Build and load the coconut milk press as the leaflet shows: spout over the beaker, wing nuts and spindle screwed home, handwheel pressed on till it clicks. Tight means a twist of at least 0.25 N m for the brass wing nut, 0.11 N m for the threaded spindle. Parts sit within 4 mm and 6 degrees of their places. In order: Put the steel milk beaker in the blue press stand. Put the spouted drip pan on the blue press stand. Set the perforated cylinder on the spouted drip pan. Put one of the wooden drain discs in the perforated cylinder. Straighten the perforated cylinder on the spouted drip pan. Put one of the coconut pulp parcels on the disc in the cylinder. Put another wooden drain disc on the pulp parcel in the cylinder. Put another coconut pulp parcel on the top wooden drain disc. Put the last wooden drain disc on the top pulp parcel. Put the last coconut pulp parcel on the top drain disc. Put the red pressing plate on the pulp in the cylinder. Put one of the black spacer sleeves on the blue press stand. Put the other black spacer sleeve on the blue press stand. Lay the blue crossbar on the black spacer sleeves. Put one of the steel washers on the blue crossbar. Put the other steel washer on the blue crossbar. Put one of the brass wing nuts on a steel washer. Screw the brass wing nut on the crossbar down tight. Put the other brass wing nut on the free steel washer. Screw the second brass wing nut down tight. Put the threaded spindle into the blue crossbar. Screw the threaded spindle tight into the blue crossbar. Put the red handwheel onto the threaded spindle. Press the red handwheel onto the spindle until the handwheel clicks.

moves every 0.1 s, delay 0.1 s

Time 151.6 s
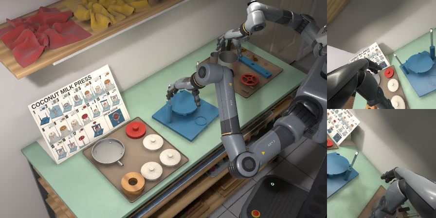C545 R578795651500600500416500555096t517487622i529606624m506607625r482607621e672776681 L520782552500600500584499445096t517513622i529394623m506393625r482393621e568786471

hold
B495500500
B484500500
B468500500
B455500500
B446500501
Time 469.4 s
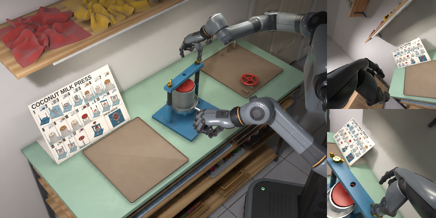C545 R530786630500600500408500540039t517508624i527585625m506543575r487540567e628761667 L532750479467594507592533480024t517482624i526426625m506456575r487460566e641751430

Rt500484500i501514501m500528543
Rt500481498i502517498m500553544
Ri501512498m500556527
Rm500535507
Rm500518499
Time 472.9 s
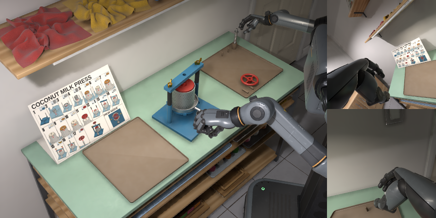C545 R611820738428566479470497595030t517524624i526570625m506570624r487540567e709772655 L532750479467594507592533480024t517482624i526426625m506456575r487460566e641751430

R516526536496508506500
R505523524497506504500
R493518509
R492510502500502500500
hold
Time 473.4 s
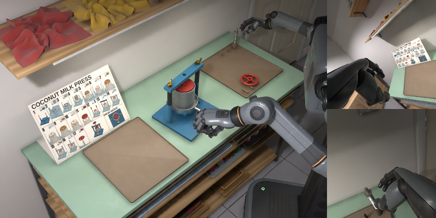C545 R614832751421558483480501598030t517524624i526570625m506570624r487540567e695779658 L532750479468594507592533480024t517482624i526426625m506456575r487460566e641751430

hold
hold
R500500500
hold
hold
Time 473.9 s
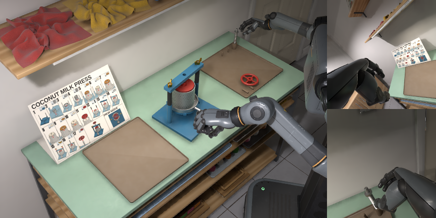C545 R614832751421559484481501598030t517524624i526570625m506570624r487540567e695779658 L532750479467594507592533480024t517482624i526426625m506456575r487460566e641751430

hold
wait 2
R492505498
R484510497500499500500
R483511497
R486510497
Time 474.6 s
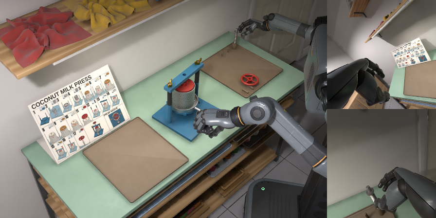C545 R610834750421559483480500598030t517524624i526570625m506570624r487540567e691781659 L532750479467594507592533480024t517482624i526426625m506456575r487460566e641751430

R488509497
R489508497
R493505498
hold
hold
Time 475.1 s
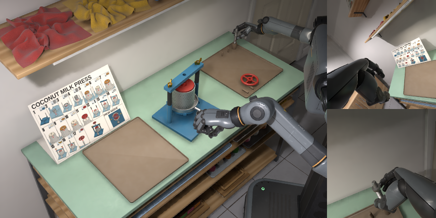C545 R604838749421559483480501598030t517524624i526570625m506570624r487540567e688782659 L532750479467594507592533480024t517482624i526426625m506456575r487460566e641751430

Rt500505500i500496500m500497500
Rt500507500i499494500m500495500
Rm500495500
Rt500506500i499494500m500495500
Rt500505500i499494500m500495500
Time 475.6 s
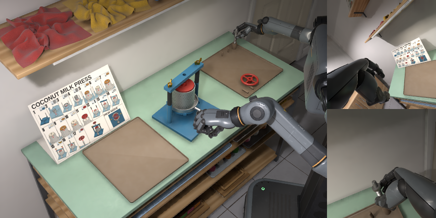C545 R604838749421559483480500598019t517530624i525565625m506565625r487540567e688782659 L532750479467594507592533480024t517482624i526426625m506456575r487460566e641751430

Rt500505500i499494500m500495500
Rt500503500i499493500m500495500
Rt500500499i500499499m500495500
Rm500495500
Rt501508498i500495498m500499499
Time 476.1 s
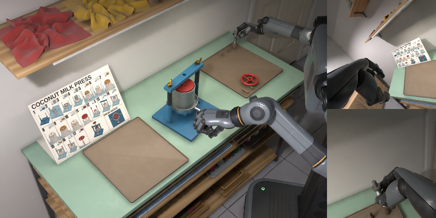C545 R605838749421559483480500598012t516531624i525559625m506559625r487540567e688782659 L532750479467594507592533480024t517482624i526426625m506456575r487460566e641751430

Rt502516496i499491498m500497498r500500498
Rt502520495i499489498m500495497r500500497
Ri499489497m500494497
Ri499488496m500493497r500500497
Rr500500497
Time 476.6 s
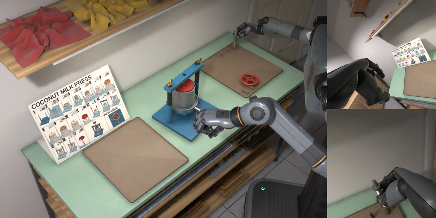C545 R605838749421559483480500598009t516534624i525559626m506559624r487540563e688782659 L532750479467594507592533480024t517482624i526426625m506456575r487460566e641751430

Rt503517494i499487495
Rt503518494r500500497
hold
Rr500501497
R499498500t503519493
R499494500
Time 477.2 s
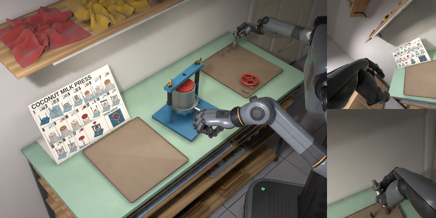C545 R605838749421559483480501598009t516533624i525559625m506558624r487541559e688782659 L532750479467594507592533480024t517482624i526426625m506456575r487460566e641751430

R500488500r500501498
R500481500
R500476500
R500471499
R496469493500499500500
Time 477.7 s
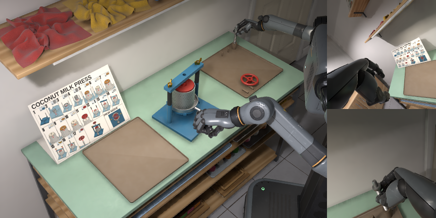C545 R604831749421559483480501598008t516534624i525559625m506558624r487542556e692780659 L532750479467594507592533480024t517482624i526426625m506456575r487460566e641751430

R490469484500496500500
R485468475500493500500e517488500
R481465467500492500500e516488500
R477464463500491500500e514489499
R477464462500491501500
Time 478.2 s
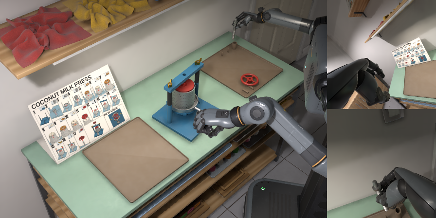C545 R597812737423559476470501596008t516534624i525559625m506558624r487542556e702772659 L532750479467594507592533480024t517482624i526426625m506456575r487460566e641751430

R477465463500491501500
R477464463500490501500
R477464464499490500500t505519494i499487495r500501500
R477464463499491500500
R477464463500491500500
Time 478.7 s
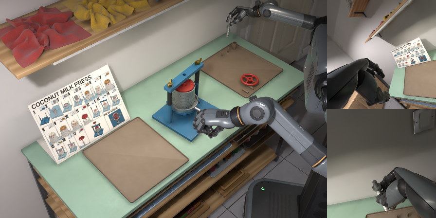C545 R585793717428559463455501589008t516534624i525559625m506558624r486543556e704768661 L532750479467594507592533480024t517482624i526426625m506456575r487460566e641751430

R477464463500490501500
R477464463500490501500e493489511
R477464463500491500500e491487513
R477465463500491500500e488488513
R476466462500491500500e485489514
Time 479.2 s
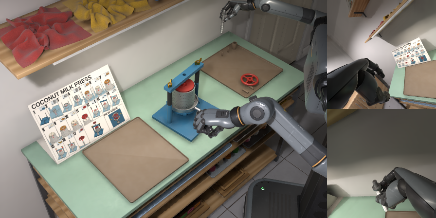C545 R573775696436559452440501580008t516533624i525558625m506558624r486543556e700763667 L532750479467594507592533480024t517482624i526426625m506456575r487460566e641751430

R475470460500491500500e482489514
R474474458500490500500e480489514
R472481455499490501500e477489514
R471488454499491501500
R471493453500491500500
